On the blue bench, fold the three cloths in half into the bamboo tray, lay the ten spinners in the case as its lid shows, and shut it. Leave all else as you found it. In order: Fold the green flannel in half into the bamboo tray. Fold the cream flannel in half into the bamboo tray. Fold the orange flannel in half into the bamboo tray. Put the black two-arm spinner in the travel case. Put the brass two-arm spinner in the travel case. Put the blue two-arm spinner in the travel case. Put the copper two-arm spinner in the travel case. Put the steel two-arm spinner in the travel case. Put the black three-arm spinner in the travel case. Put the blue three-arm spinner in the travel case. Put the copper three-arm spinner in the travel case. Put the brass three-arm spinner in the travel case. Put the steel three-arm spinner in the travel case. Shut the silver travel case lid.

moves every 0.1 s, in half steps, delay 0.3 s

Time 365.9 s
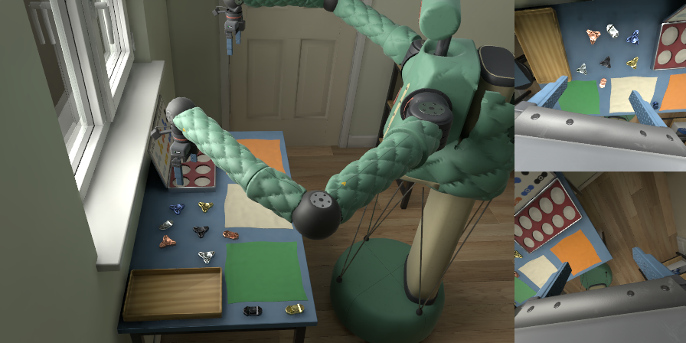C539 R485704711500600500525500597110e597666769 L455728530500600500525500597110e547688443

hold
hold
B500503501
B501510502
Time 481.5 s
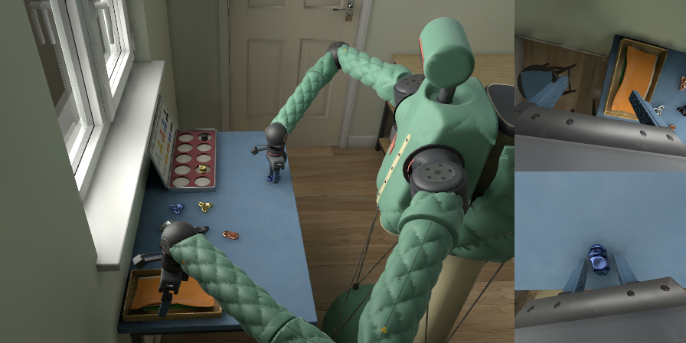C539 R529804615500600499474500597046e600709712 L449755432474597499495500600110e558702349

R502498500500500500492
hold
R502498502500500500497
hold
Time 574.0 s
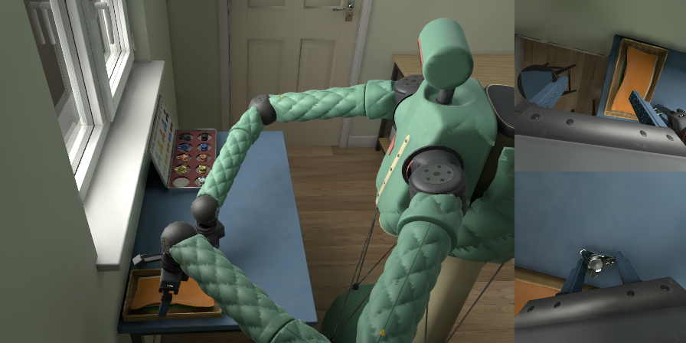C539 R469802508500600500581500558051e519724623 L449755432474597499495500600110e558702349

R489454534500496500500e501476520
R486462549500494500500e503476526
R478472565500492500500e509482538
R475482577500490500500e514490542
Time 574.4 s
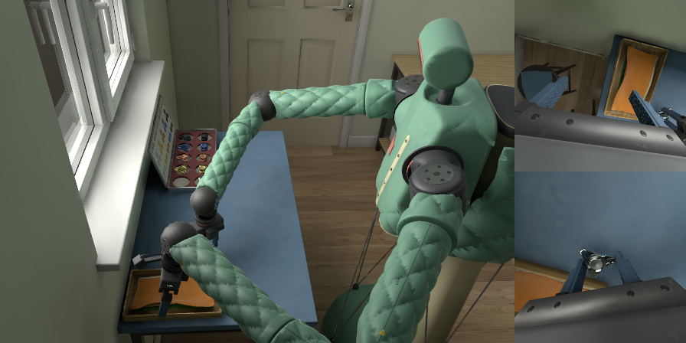C539 R469793511499600500581500559051e519719628 L449755432474597499495500600110e558702349

R473490585500488500500e518494547
R471494589500486500500e518492545
R469496593500486500500
R469496591500486500500
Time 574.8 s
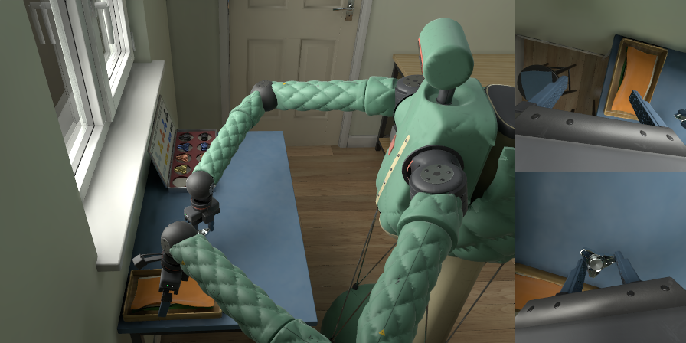C539 R463789526499600500577500564051e522715639 L449755432474597499495500600110e558702349

R469498591500486500500
R467498593500486500500e517496533
R469496593500488500500e517492533
R471496591500488500500e517496529
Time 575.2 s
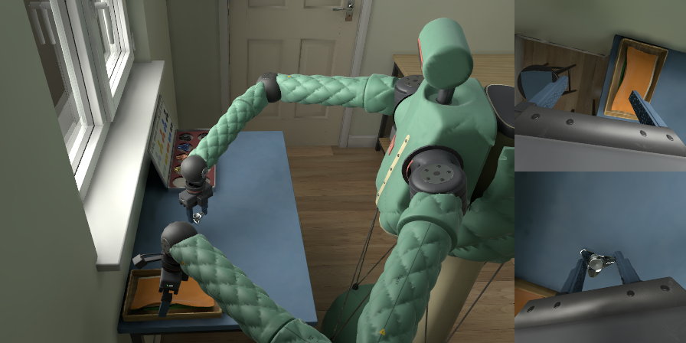C539 R457789545500600500569500572051e528714651 L449755432474597499495500600110e558702348

R469498591500486500500e517498527
R469496591500486502500
R471498589502486502500
R469496593502486500500
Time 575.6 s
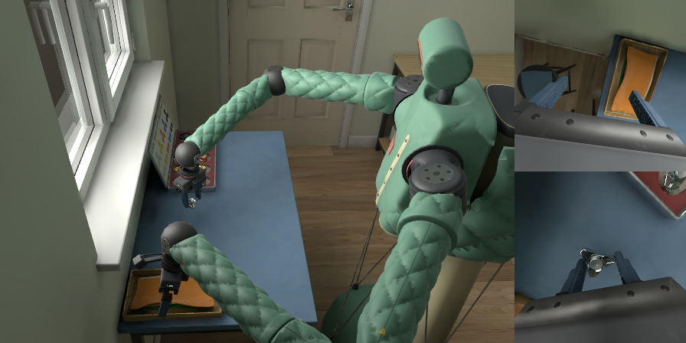C539 R450789565500600500562500579051e533711660 L449755432474597499495500600110e558701348

R469498591500486500500
R471498587500488500500e511498514
R475502579500490500500e506498508
R477506571500492500500e502504502
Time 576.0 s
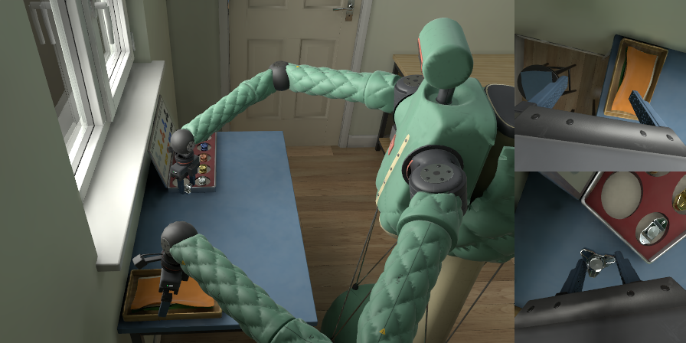C539 R443789582500600500554500584051e537710666 L449755432474597499495500600110e558702348

R484512553500494502500
R488512540500496502500
R493508524
R497506514500498500500
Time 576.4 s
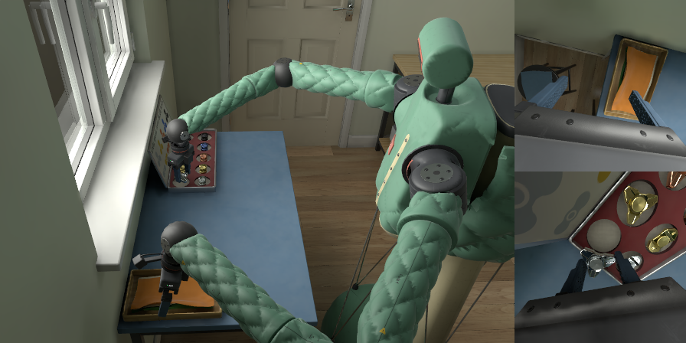C539 R437791600500600500547500588051e541710671 L449755432474597499495500600110e558702348

R500502506
hold
hold
hold
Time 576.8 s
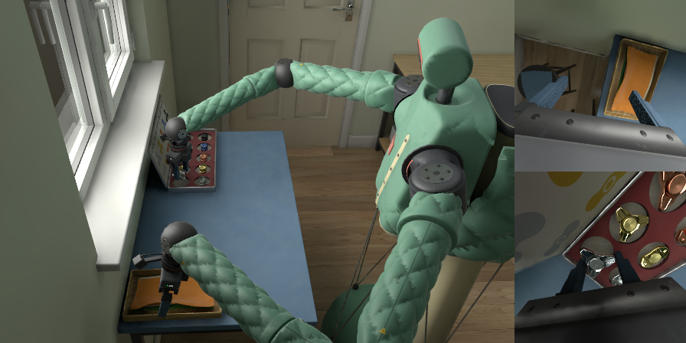C539 R435793605500600500545500589051e541711671 L449755432474597499495500600110e558702348

R502500502
R502506502
R502508500
R502508500
R502506502
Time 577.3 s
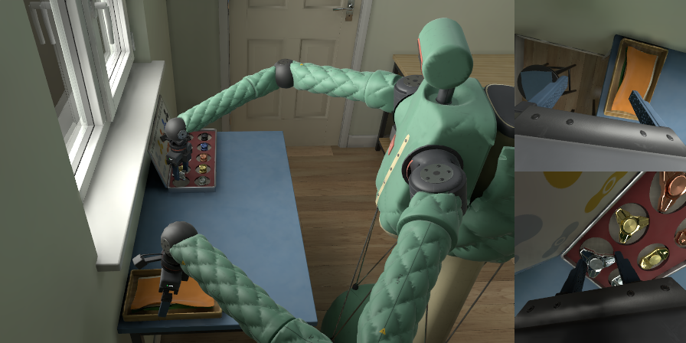C539 R435794605500600500545500589051e541711671 L449755432474597499495500600110e558702348

R502506502
R500508502500500500500
R500508502
R502508500
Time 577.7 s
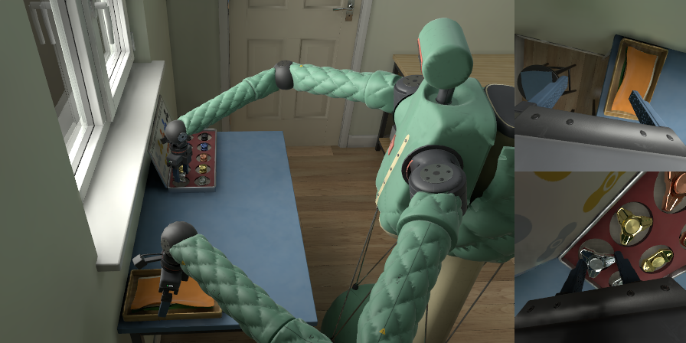C539 R435796605500600500545500589051e541712671 L449755432474597499495500600110e558702348

R502508500
R502506502
R502504502
hold
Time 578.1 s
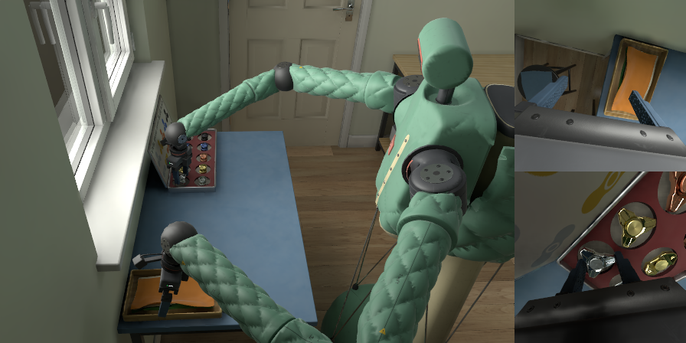C539 R435799605500600500545500589051e541714670 L449755432474597499495500600110e558702348

hold
R504498500500500500510
R504498500500500500507
hold
hold
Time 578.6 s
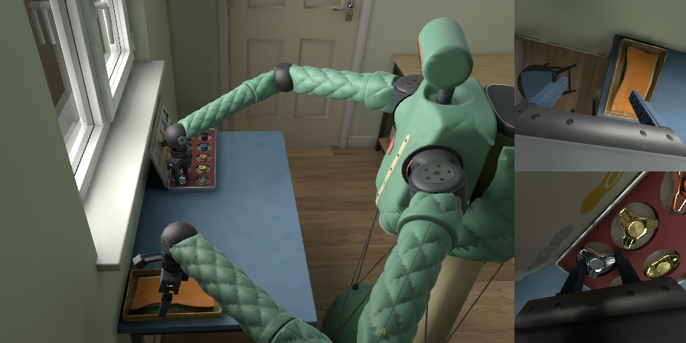C539 R435800605500600500545500589051e541715670 L449755432474597499495500600110e558702348

hold
hold
hold
hold
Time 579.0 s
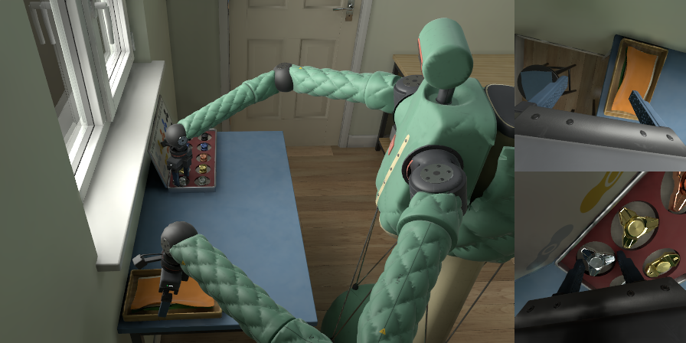C539 R435800605500600500545500589058e541715670 L449755432474597499495500600110e558702348

R502494502
R502486502
R502476502
R504468504e494488494
R506458512500496502500e496482500
R511452522500494502500e504480510
R517454531500490504500
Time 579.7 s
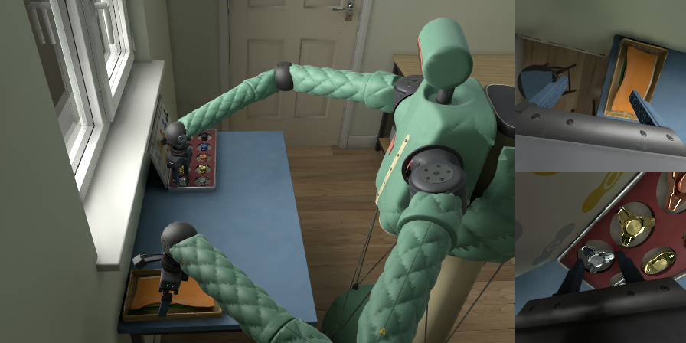C539 R435796605500600500545500589058e541713671 L449755432474597499495500600110e558702348

R519452539500486506504
R522452547502482508500
R520454553502480508508
R520454557502478510500
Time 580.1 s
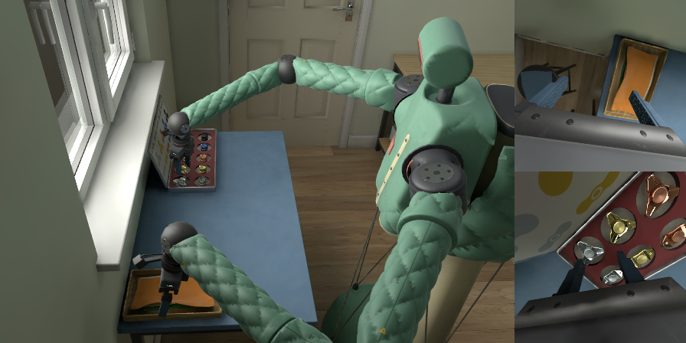C539 R438788610497600501539500592058e544708675 L449755432474597499495500600110e558701348

R518454561500476512505e535480537
R518454561500476512500
R518454561502478512504
R518456561502478512500
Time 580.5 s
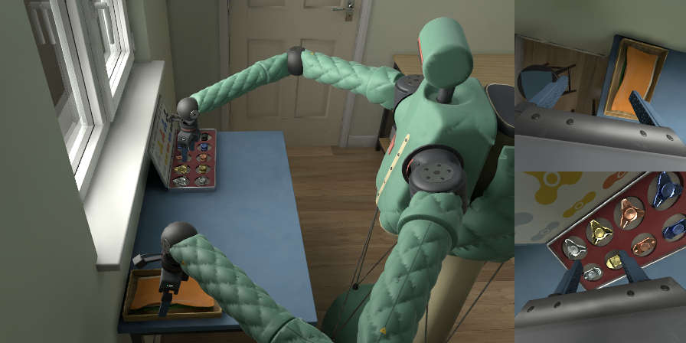C539 R442777623489599501522501597071e556702687 L449755432474597499495500600110e558701348

R516456561500478512504
R516460555500478512500
R514466546500482510500e527488519
R511474534502488506500
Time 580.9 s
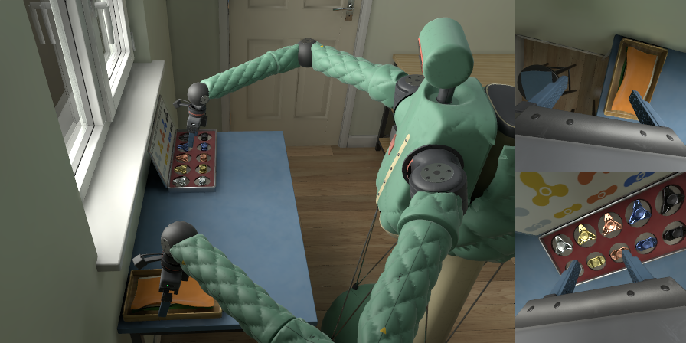C539 R445769634481598500507501600079e565699695 L449755432474597499495500600110e558702348

R507484520500492504500
R504492510500496502500
hold
hold
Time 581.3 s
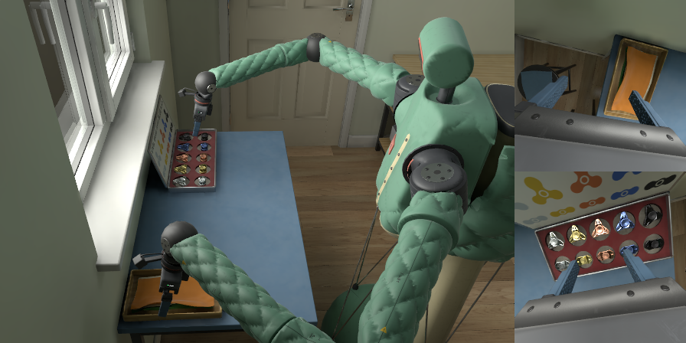C539 R448763643475597498495501600079e575696701 L449755432474597499495500600110e558702348

hold
R498496502500500504500
R494494500500500508500
R486490501499500514500
R478486499499500520500
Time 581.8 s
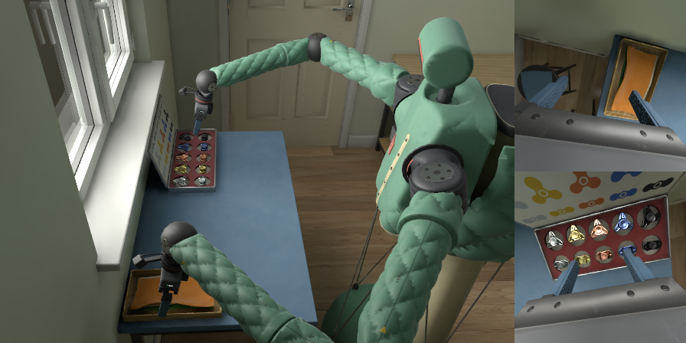C539 R448763644475597498494500600079e575696702 L449755432474597499495500600110e558702348

R472484499499500524500
R468484497499500528500
R468484499497500530500
R466482499497500530500
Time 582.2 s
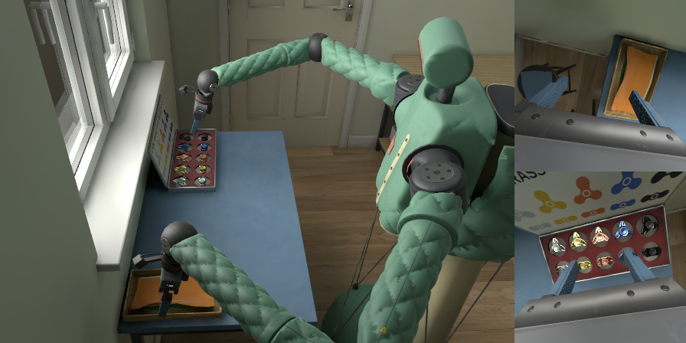C539 R443761644463593498494500600079e577697703 L449755432474597499495500600110e558702348

R466480499497500530500
R468480497499500530500
R468480499499500530500e496514496
R468480499497500530500e496514496
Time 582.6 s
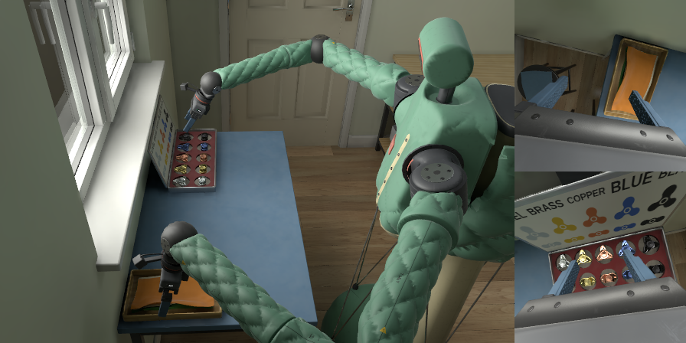C539 R437758643447585497495500600079e579699703 L449755432474597499495500600110e558702348

R468480499497500530500
R470480499499500530500
R468476499499500532500
R470480499499500530500
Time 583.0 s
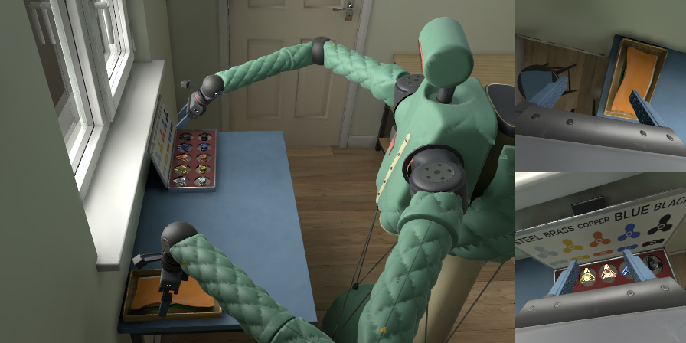C539 R428754643428569496494500600079e580702704 L449755432474597499495500600110e558702348

R474480499497500526500
R478484499499500524500
R484486501499500518500
R490490500498500512500
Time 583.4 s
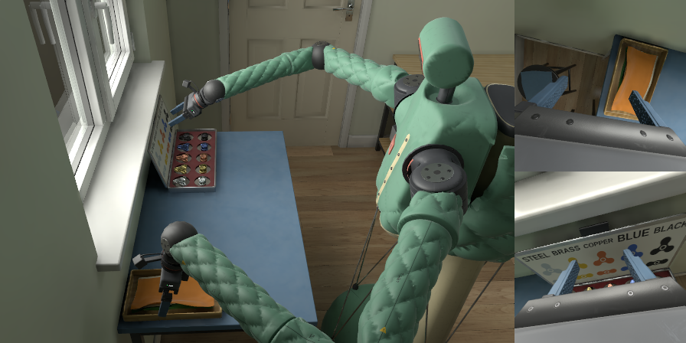C539 R421750642415552495494500600079e580708703 L449755432474597499495500600110e558702348

hold
hold
hold
hold
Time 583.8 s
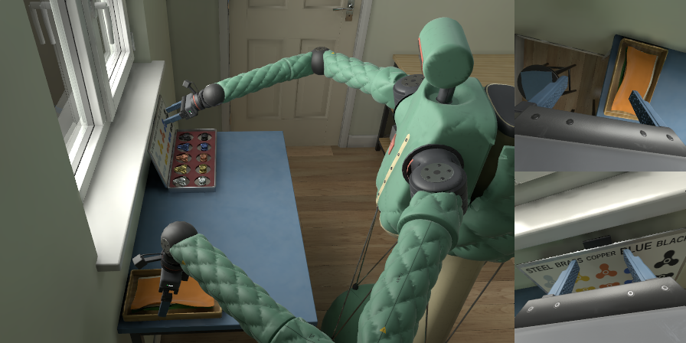C539 R418748642410543495494500600079e581712703 L449755432474597499495500600110e558702348

R500496500
R496496500
R492496500500500500497
R490496498
R490496498
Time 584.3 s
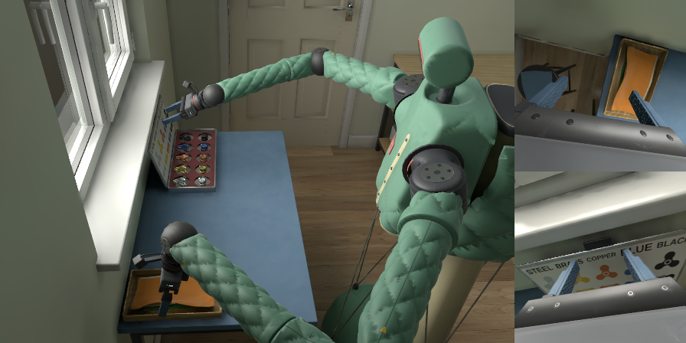C539 R417748642410542495494500600079e580712702 L449755432474597499495500600110e558702348

R492496500e480498489
R492496500e480498489
R492496500500500502497e482502489
R492498500
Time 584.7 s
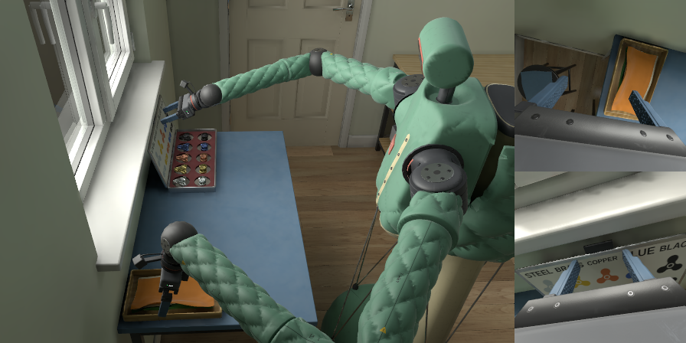C539 R415748642410543495494500600076e578712701 L449755432474597499495500600110e558702348

R490498500
R490496498
R492496498
R492496500
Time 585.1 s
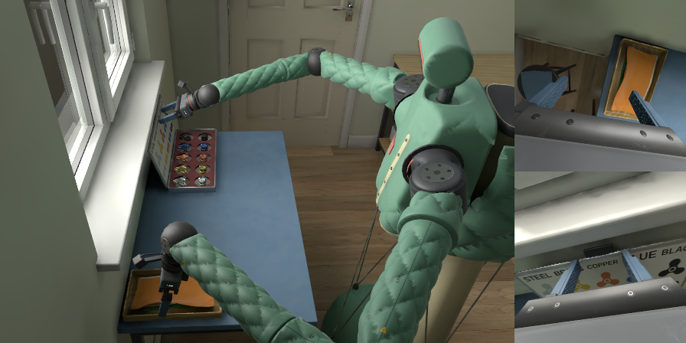C539 R412747642409542495494500600073e576712700 L449755432474597499495500600110e558702348

R492498500
R490498500
R490500500
R492500500
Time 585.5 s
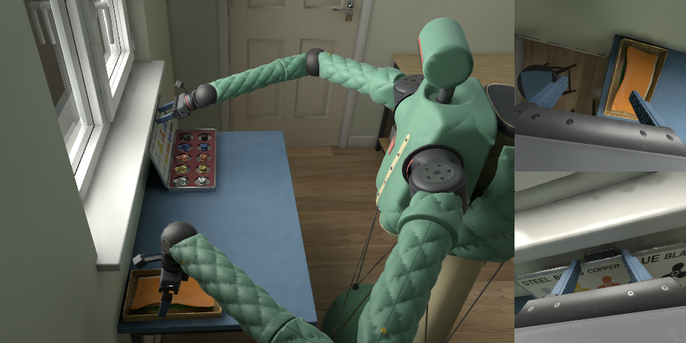C539 R410747642409542495494500600073e574712699 L449755432474597499495500600110e558702348

R492500500
R492500500
R492500498
R492502500
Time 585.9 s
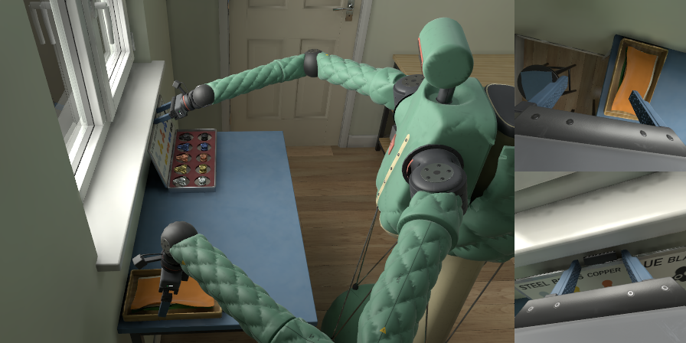C539 R407748641409542495494500600073e572712698 L449755432474597499495500600110e558702348

R492502500
R492502502
R494500502
hold
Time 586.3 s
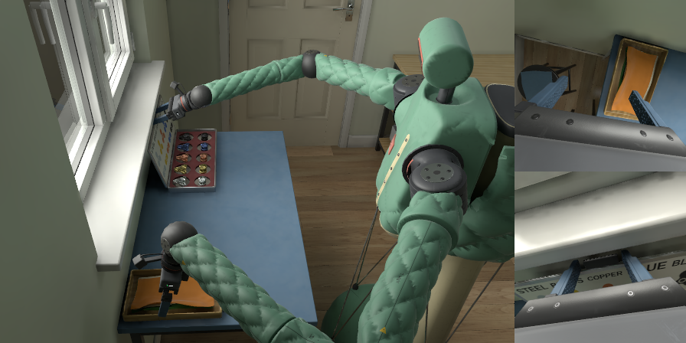C539 R405749641409542495494500600073e570713696 L449755432474597499495500600110e558702348

R502498500
hold
hold
R502496500500500500496
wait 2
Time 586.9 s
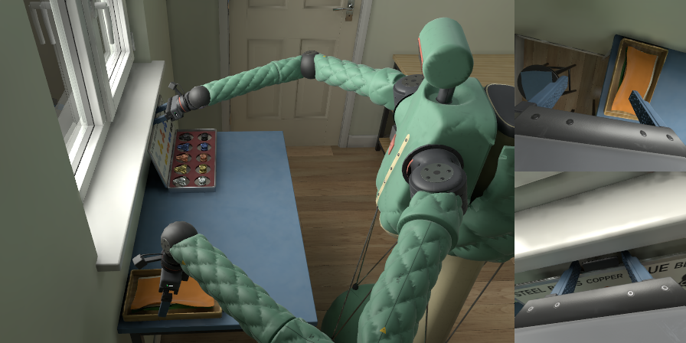C539 R404749641409542495494500600073e569713696 L449755432474597499495500600110e558702348

R502498502500500500496
hold
hold
R504498502500500500496
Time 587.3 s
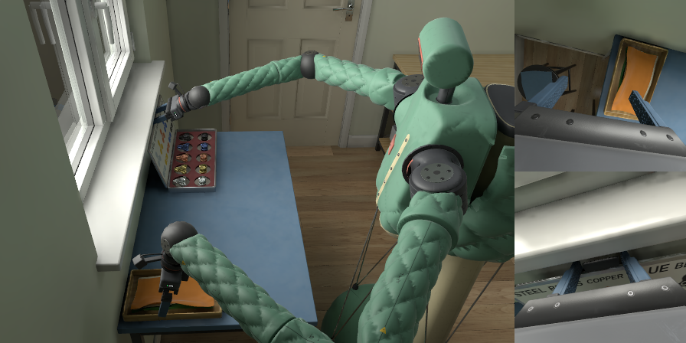C539 R404749641409542495494500600065e569713696 L449755432474597499495500600110e558702348

hold
R502498500500500500497
hold
R502496502500500500496
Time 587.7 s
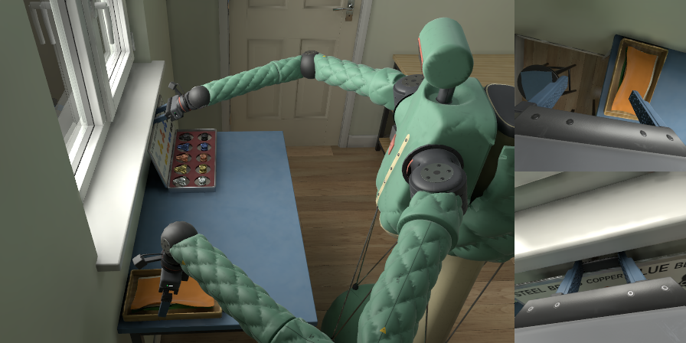C539 R404749641409542495494500600061e569713696 L449755432474597499495500600110e558702348

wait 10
R504496502
R508494502
R516492503
R522490503500500498500
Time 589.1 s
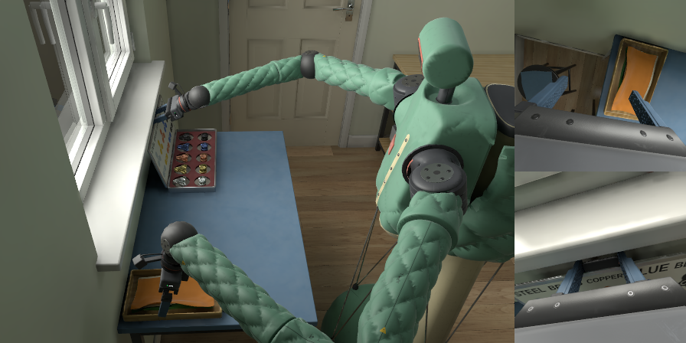C539 R404749641410542495494500600060e569713696 L449755432474597499495500600110e558702348

R528490503
R530490503500500498500
R532490503500500498500e510492508
R534492505500500498500e508488508
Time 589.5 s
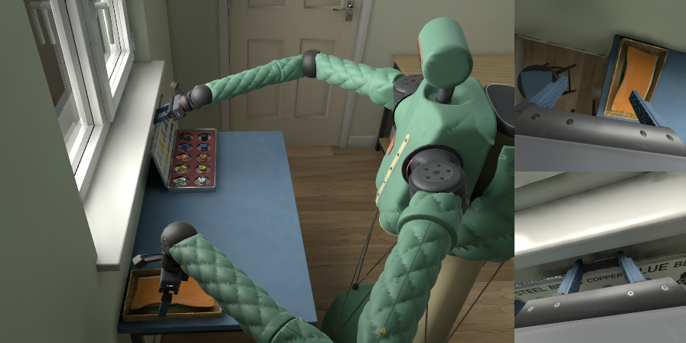C539 R407748641410543495495500600060e571712697 L449755432474597499495500600110e558702348

R534492505500500498500
R534494505500500496500
R534494505
R536496503500500498500
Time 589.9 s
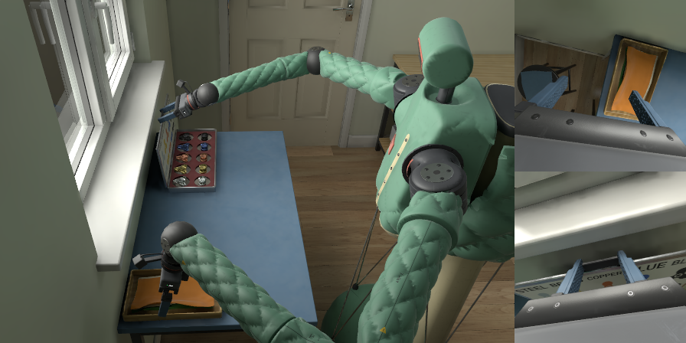C539 R414747642411545495494500600060e577710701 L449755432474597499495500600110e558702348

R536498503500500496500
R536498505
R534500505500500496500
R534500505
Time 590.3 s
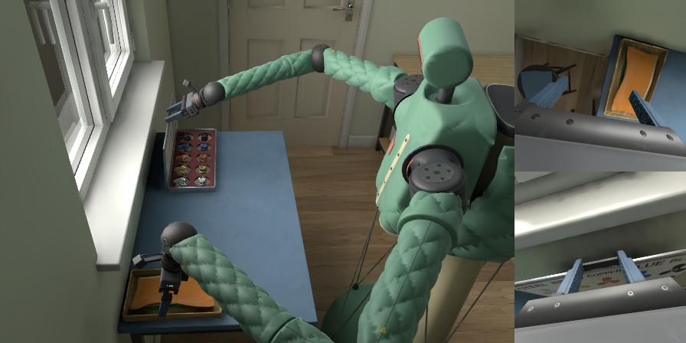C539 R421747642412547495494500600060e582709704 L449755432474597499495500600110e558702348

R534502505500502496500
R536504505
R534506503500500496500
R534506503e510494506
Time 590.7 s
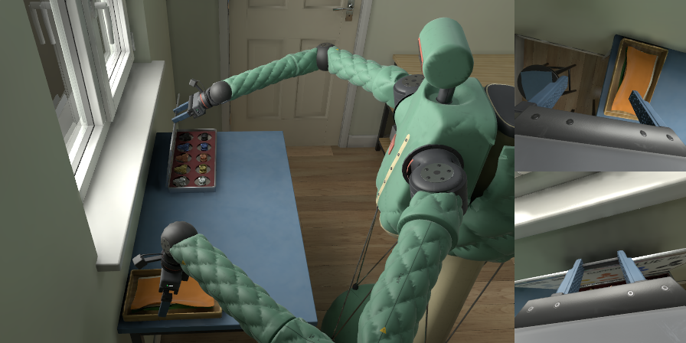C539 R428748642413549495494500600060e587708706 L449755432474597499495500600110e558702348

R534508503
R534510503500500496500
R534510503
R532512503500500496500
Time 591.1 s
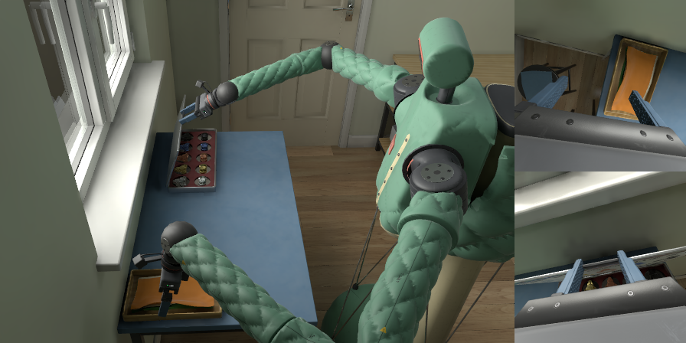C539 R434750643414550495494500600060e591708708 L449755432474597499495500600110e558702348

R532514503500500496500
R530514503500500496500
R528514503500500496500
R526514503
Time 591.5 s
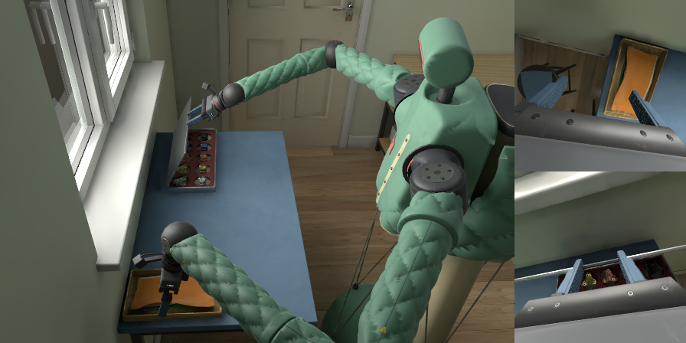C539 R441752643415552495494500600060e595708710 L449755432474597499495500600110e558702348

R522514503500500498500
R518512503500500498500
R514508501
R508506502500500498500
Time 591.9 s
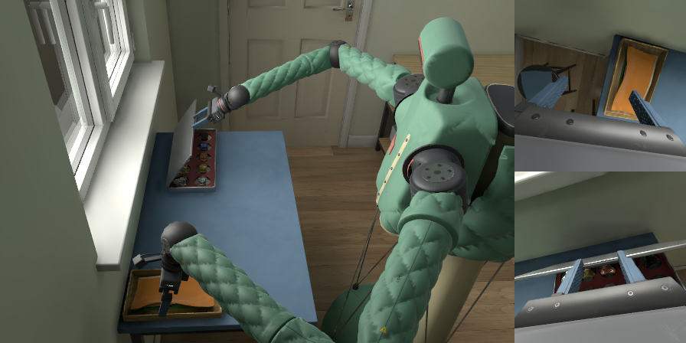C539 R446756643416554495494500600060e599708712 L449755432474597499495500600110e558702348

R504502502500500498500
hold
hold
hold
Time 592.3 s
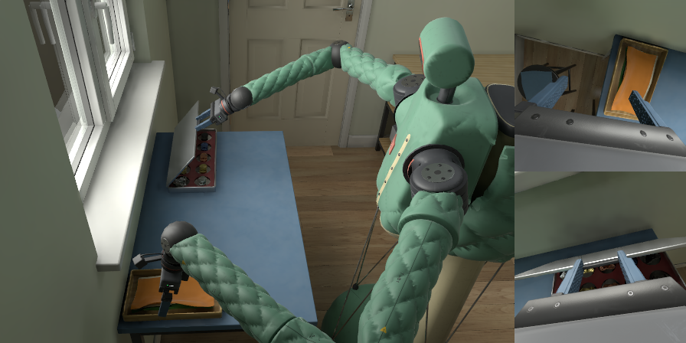C539 R449758644417555495494500600060e601708712 L449755432474597499495500600110e558702349

R504500502
R506504502500500498500
R512510504
R516514503500500496500
R520518503
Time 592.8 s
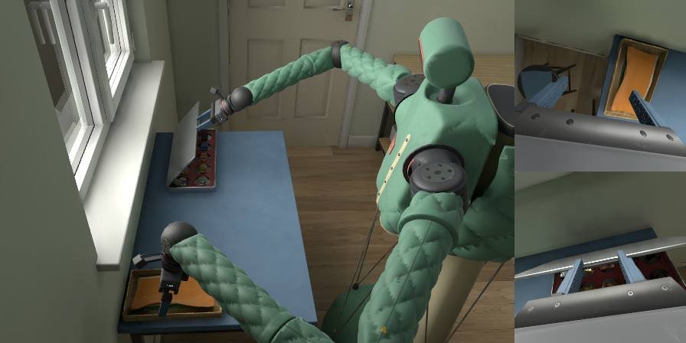C539 R449758644417555495494500600060e602708712 L449755432474597499495500600110e558702349

R520520503
R520522503500502496500e498498500
R520524503e498500500
R520524503500500496500
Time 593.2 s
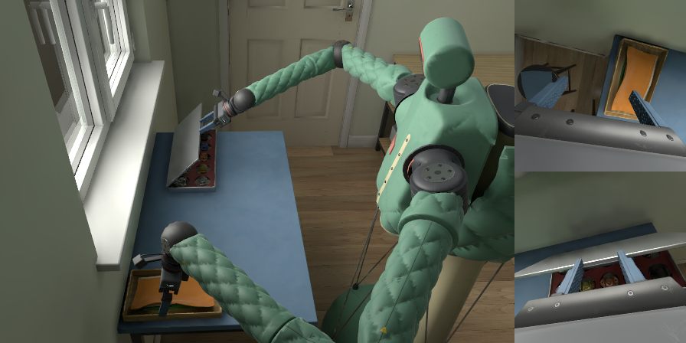C539 R453762644418557495494500600060e604709713 L449755432474597499495500600110e558702349

R522526503
R520526503500500496500
R520526503500500496500
R520524503
